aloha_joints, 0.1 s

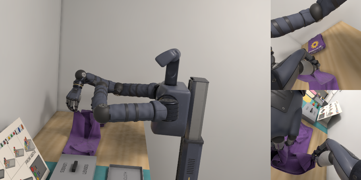R joints 79 27 -60 74 92 -85 -36, 602 -94 980, 0 -9 -100, 17 98 -9, 0, tips 14 42 123, 21 50 126, 3 49 124, -12 47 122, -27 49 109. L joints 85 20 -78 105 83 -59 10, 451 -102 979, 0 -9 -100, -25 96 -9, 0, tips 14 -46 124, 22 -50 126, 4 -53 126, -13 -47 122, -28 -49 109. Torso joints 624. Base. Camera 228 1734 1536, 1 -98 -21, -100 -3 9
[1.486, 0.354, -1.355, 1.828, 1.444, -1.037, 0.171, 0.00, 0.014, -0.046, 0.124, 0.022, -0.050, 0.126, 0.004, -0.053, 0.126, -0.013, -0.047, 0.122, -0.028, -0.049, 0.109, 1.386, 0.476, -1.053, 1.299, 1.608, -1.478, -0.635, 0.00, 0.014, 0.042, 0.123, 0.021, 0.050, 0.126, 0.003, 0.049, 0.124, -0.012, 0.047, 0.122, -0.027, 0.049, 0.109, 0.624, 0.000, 0.000, 0.000]

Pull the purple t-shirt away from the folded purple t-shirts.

[1.474, 0.443, -1.321, 1.891, 1.478, -1.036, 0.140, 0.00, 0.019, -0.076, 0.107, 0.019, -0.032, 0.117, 0.005, -0.041, 0.120, -0.013, -0.047, 0.122, -0.028, -0.050, 0.109, 1.416, 0.414, -1.070, 1.283, 1.579, -1.484, -0.586, 0.00, 0.019, 0.070, 0.108, 0.019, 0.031, 0.116, 0.004, 0.041, 0.120, -0.012, 0.048, 0.122, -0.028, 0.049, 0.109, 0.624, 0.000, 0.000, 0.000]
